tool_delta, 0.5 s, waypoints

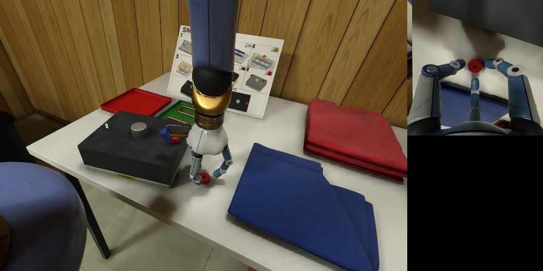R 28 381 358, 1 100 0, 47 0 88, 43, tips 0 -30 146, 26 15 147, -26 15 147. Camera 416, 4 60 80, 100 -7 0

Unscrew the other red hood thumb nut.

R508500443500500606501t500501500i500500500m500499500
